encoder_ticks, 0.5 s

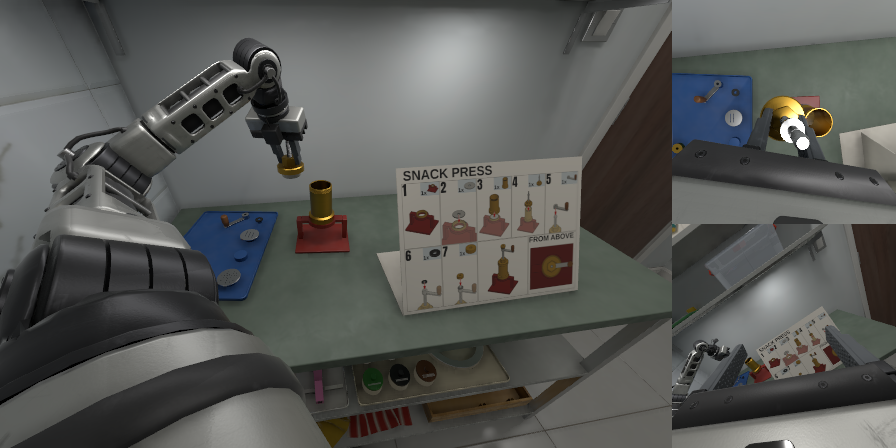R joints 55 44 -7 135 -106 68 40, 407 -124 1218, 68 73 -7, 68 -67 -31, 110. L joints -39 84 65 100 -106 99 38, 373 570 1022, 32 25 -91, 61 -79 0, 32. Torso joints 343. Base. Head 50 36. Camera 97 67 1232, 52 62 -59, 76 -64 0
2673,2554,1965,3586,839,2819,2506,110,1609,3003,2793,3185,837,3170,2477,32,343,0,0,2048,2616,2457

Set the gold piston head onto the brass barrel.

2672,2555,1966,3586,839,2819,2506,110,1602,3033,2773,3197,851,3152,2523,24,343,0,0,2048,2614,2457
